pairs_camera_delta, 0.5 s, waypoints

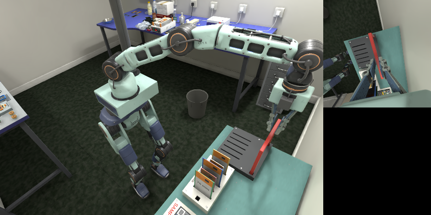R 410 72 661, 10 74 67, 74 39 -54, 14. Base. Camera 746, -10 -73 -67

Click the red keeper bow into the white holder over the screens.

position x=+2 y=+9 z=+9 rotation rx=+0.0 ry=+0.0 rz=-0.1 grip=+16
